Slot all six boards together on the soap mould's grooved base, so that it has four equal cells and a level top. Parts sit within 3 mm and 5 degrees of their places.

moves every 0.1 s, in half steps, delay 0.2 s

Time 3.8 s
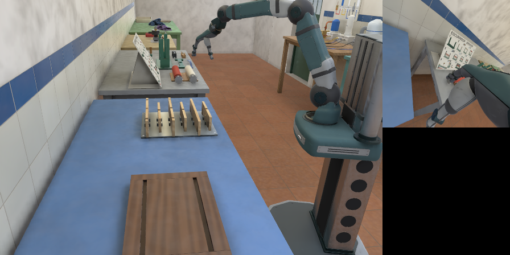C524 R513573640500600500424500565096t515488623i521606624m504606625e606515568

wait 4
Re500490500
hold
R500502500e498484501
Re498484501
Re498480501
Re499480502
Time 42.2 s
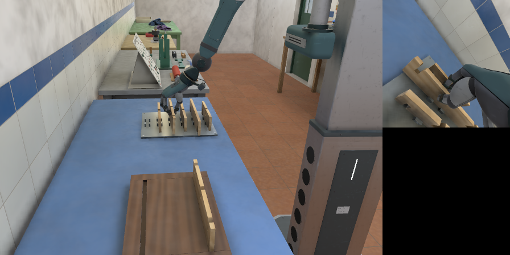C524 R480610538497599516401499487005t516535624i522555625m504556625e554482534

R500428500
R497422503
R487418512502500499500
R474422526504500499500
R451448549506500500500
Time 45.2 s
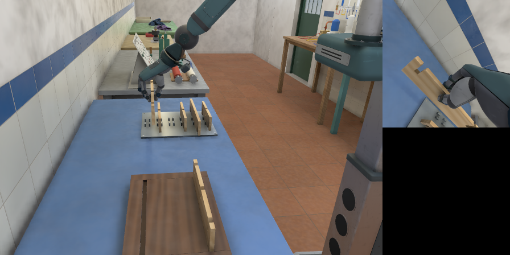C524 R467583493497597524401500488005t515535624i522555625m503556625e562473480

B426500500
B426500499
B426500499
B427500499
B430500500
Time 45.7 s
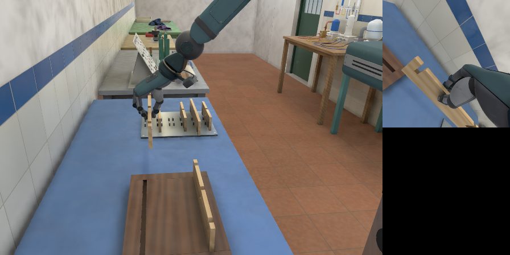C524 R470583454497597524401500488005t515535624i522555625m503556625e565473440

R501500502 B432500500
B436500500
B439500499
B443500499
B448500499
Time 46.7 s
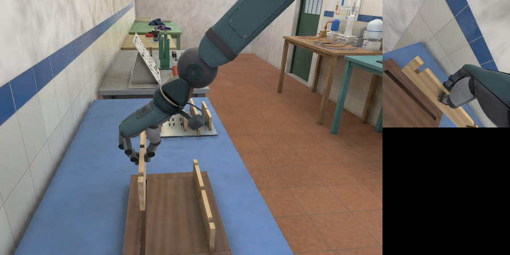C524 R474583392497597524401500488005t515535624i522555625m503556625e569473376

B483500500
B489500500
hold
hold
hold
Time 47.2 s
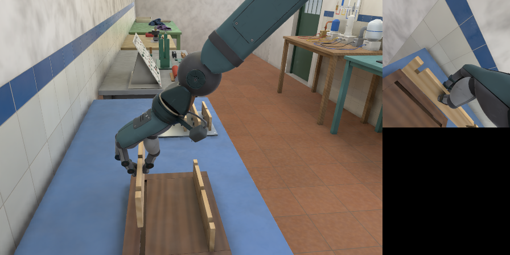C524 R475583382497597524401500488005t515535624i522555625m503556625e570473365

R498538515501500502500
R497574526503502503500
R497588528
R497576519503500503500
R502556508
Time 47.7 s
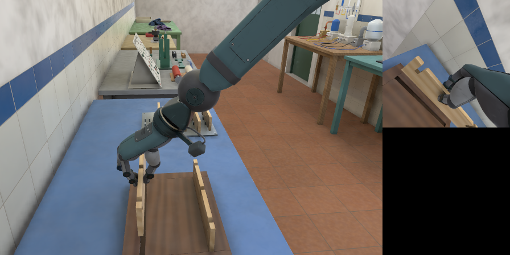C524 R474593386496597525401499489005t515535624i522555625m503556625e568479366

R502536501
R501516502
R501506502
hold
hold
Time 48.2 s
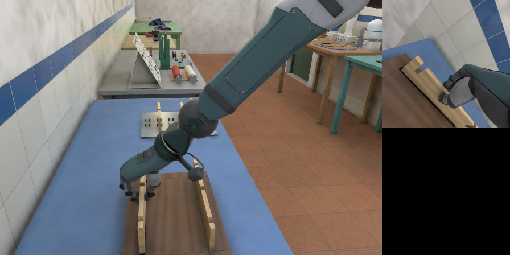C524 R474604388495596526401498489005t515535624i522555625m503556625e567491368

hold
hold
R501500498
hold
R501502498
R502506499
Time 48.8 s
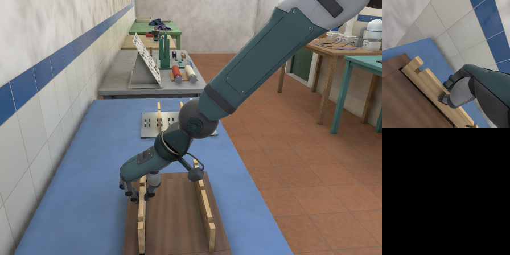C524 R474604388495596526401498489005t515535624i522555625m503556625e567491367

R502506499
R501506502
R500506500
R500506500
hold
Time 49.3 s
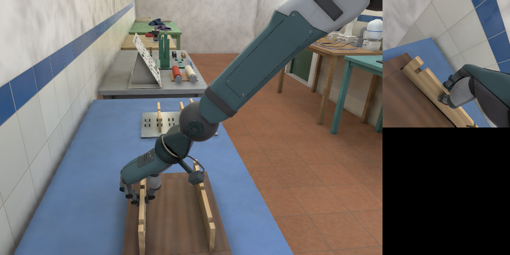C524 R474605387495597526401498489005t515535624i522555625m503556625e567493367

hold
R502500501
hold
hold
hold
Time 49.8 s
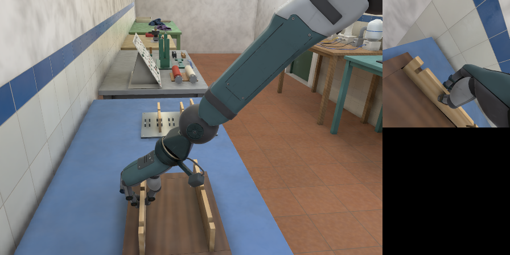C524 R474606387495597526401498489005t515535624i522555625m503556625e567493367

R501498498
R503500495
R503500495
R501502498
R500504500
R502508499
R502510499
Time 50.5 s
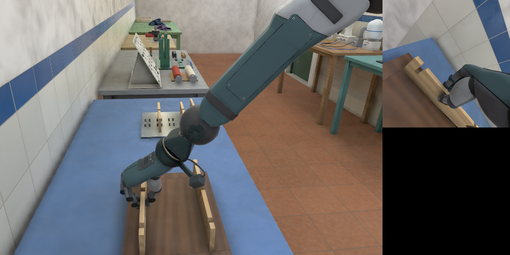C524 R475607387495597526401498489005t515535624i522555625m503556625e567493367

R502510499
hold
hold
Rt503517494i498488495m501494498
hold
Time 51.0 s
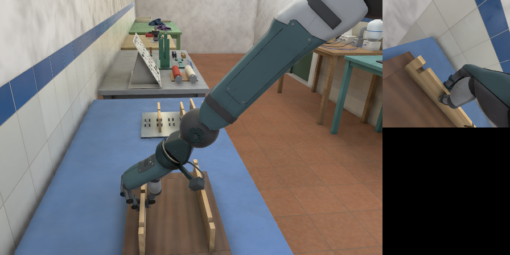C524 R474608387495597526401498489005t514536624i521555625m503556625e567495367

hold
R502506499t502509498i500494498m500497499
Rt501500500i501500500m499500500
Rt500498500i501502500m500502500
Rt500496500i501504500m500505500
Rt501495500i501508500m500507500
hold
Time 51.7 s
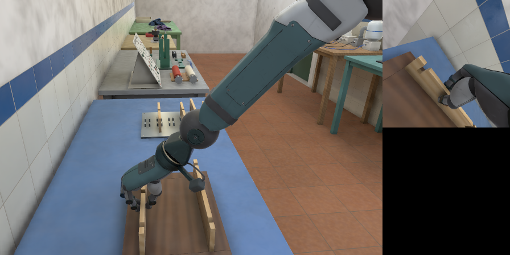C524 R474609387495597526401498489009t514533624i520557625m504557626e566495367

Rt501499500i500504500m500503500
hold
R500488500t501498500i500503500m501503500
R500468500
R500450500
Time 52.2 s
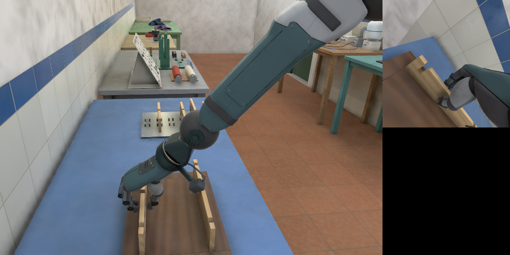C524 R475609387495597526401498489019t515530624i521564625m504564625e566496367

R500440500t500499500
R503434503
R508428508
R523426523504500499500
R545436542508500500500
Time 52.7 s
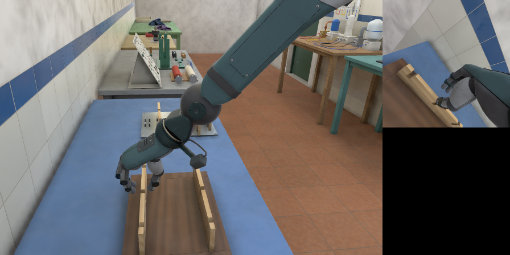C524 R475594387495596526401498489024t515528624i521566626m504566626e568484367

R564456557511500501500
R577480568513498501500
R584496570516498500500
R590500568516498500500
R571500555512500499500
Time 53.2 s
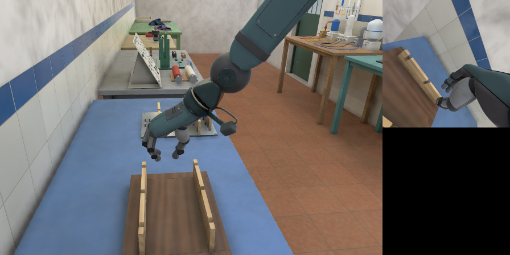C524 R490583400494594534401498488024t515528624i521566626m504566626e574466372

R537500529506500498500
hold
hold
hold
hold
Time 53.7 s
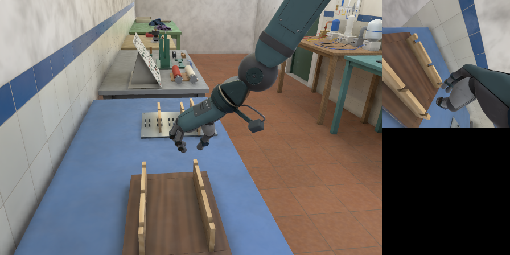C524 R501583409494591541401499487024t515528624i521566626m504566626e579460377

hold
hold
hold
hold
B501500500
B507500500
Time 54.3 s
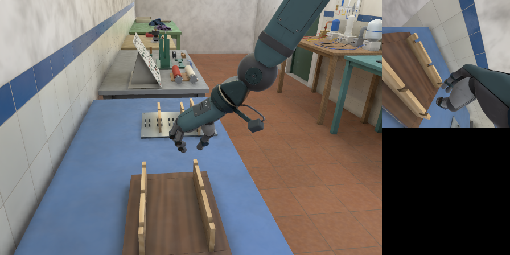C524 R502583409494591541401499487024t515528624i521566626m504566626e579460377

R501500502 B515500500
B524500500
B532500500
B540500500
B547500500
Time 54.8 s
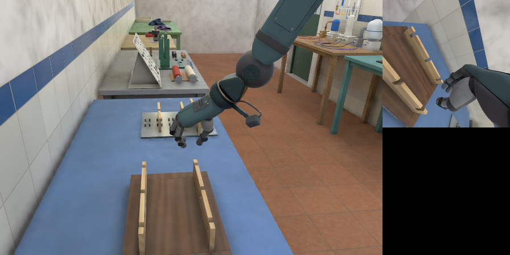C524 R501583417494591541401500487024t515528624i521566626m504566626e578460383

B553500500
B559500500
B563500500
B566500500
B569500500
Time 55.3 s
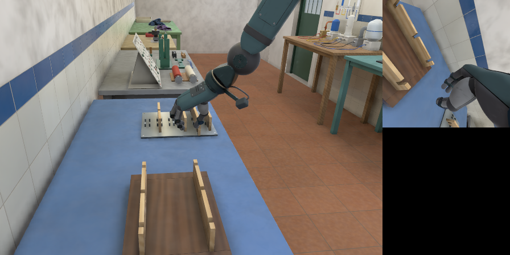C524 R499583444494591541401500487024t515528624i521566626m504566626e577460409

B571500501
B573500501
B572500500
B570500500
B568500500
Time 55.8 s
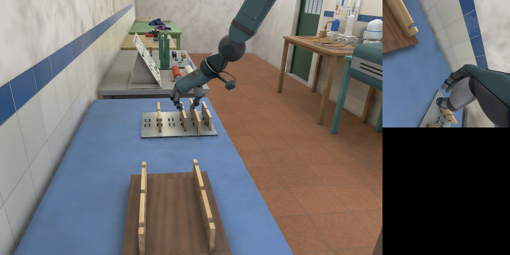C524 R497583482494591541401500487024t515528624i521566626m504566626e574460445

B566500500
B562500500
B557500500
B551500500
B544500500
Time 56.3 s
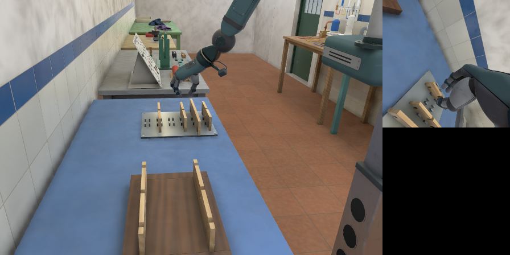C524 R495583514494591541401500487024t515528624i521566626m504566626e572460481

B537500500
B529500500
B521500500
B513500500
hold
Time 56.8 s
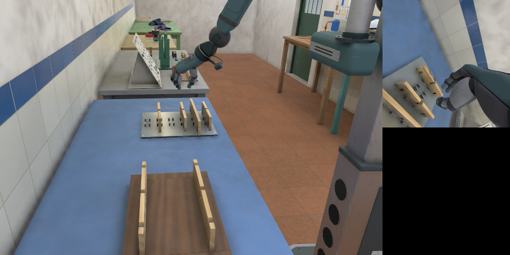C524 R493583537494591541401500487024t515528624i521566626m504566626e570460503

hold
R501506498 B500500500
R501538502
R500574506
R502592506500500500500
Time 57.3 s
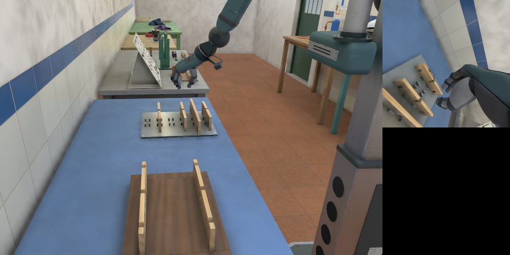C524 R493584539494591541401499487024t515528624i521566626m504566626e570461507

R501584502
R502552501
hold
R500502500
hold
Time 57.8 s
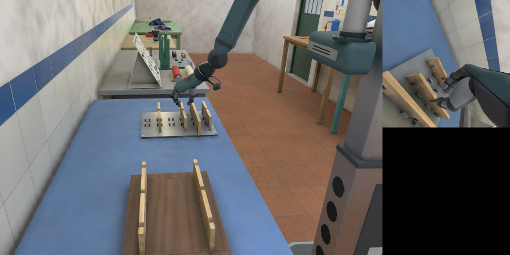C524 R493602540494591541401500487024t515528624i521566626m504566626e565476510

hold
hold
hold
R500526500
R500554500502498499500
R500562500
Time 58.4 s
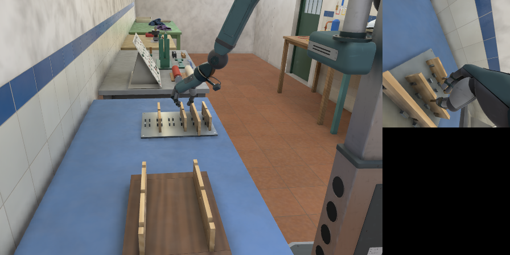C524 R493603540494591541401499487024t515528624i521566626m504566626e565476510

R500548500
R502528499
hold
hold
Rt500505500i500495500m500494500
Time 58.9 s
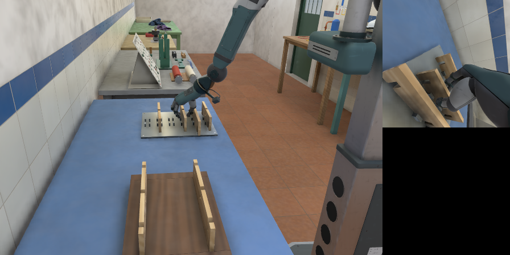C524 R493615540494590542401500486024t515528624i521566626m504566626e562488510

hold
Rt500505500i500494500m500494500
Rt500504500i500494500m500494500
Rt500504500i500494500m500494500
Rt500504500i500494500m500494500
Rt499500500i500494500m500499499
